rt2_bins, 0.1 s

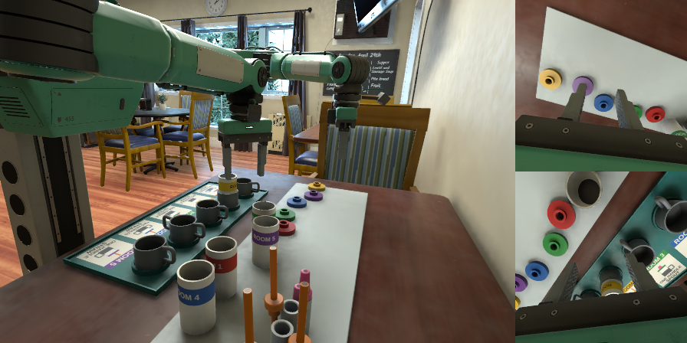R 527 41 135, 0 0 -100, -70 -72 0, 69. L 716 251 158, 0 0 -100, 15 -99 0, 42. Base. Camera 791 -539 326, -36 89 -28, 93 38 2

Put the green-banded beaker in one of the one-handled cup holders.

0 141 117 126 128 128 128 95 128 128 128 128 128 128 158 128 128 128
